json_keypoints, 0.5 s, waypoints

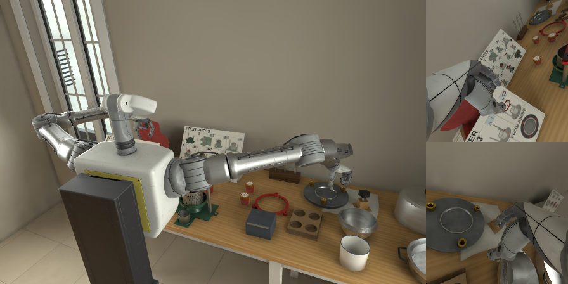R 650 -712 155, 0 0 -100, 68 -73 0, 65, tips 12 10 134, 25 91 135, 7 91 135, -11 43 71. L 605 308 343, 0 0 -100, -78 63 0, 42, tips 14 -22 134, 25 -80 135, 7 -80 135, -11 -43 71. Base. Camera -677 -609 995, 84 34 -43, 34 -94 -6
{"right": {"points": [650.1, -712.3, 275.3, 621.3, -681.1, 155.4, 679.1, -743.1, 155.3], "thumb": [12.0, 10.4, 133.8], "index": [25.5, 91.2, 135.3], "middle": [7.1, 91.4, 135.2], "ring": [-10.9, 43.4, 71.2]}, "left": {"points": [605.1, 308.4, 463.2, 581.0, 327.8, 343.2, 629.2, 288.8, 343.2], "thumb": [13.8, -21.6, 133.9], "index": [25.5, -79.8, 135.5], "middle": [6.7, -80.0, 135.3], "ring": [-10.6, -43.3, 71.2]}, "base": [0.0, 0.0, 0.000]}

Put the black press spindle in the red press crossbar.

{"right": {"points": [650.5, -712.5, 274.9, 621.7, -681.3, 154.9, 679.6, -743.3, 154.9], "thumb": [11.8, 10.3, 133.8], "index": [25.5, 91.4, 135.3], "ring": [-10.9, 43.9, 71.4]}, "left": {"points": [605.5, 308.1, 463.1, 581.4, 327.6, 343.1, 629.5, 288.6, 343.1], "thumb": [13.4, -21.1, 133.9], "middle": [6.7, -79.9, 135.3], "ring": [-10.7, -43.9, 71.1]}, "base": [18.7, -124.2, 0.053]}
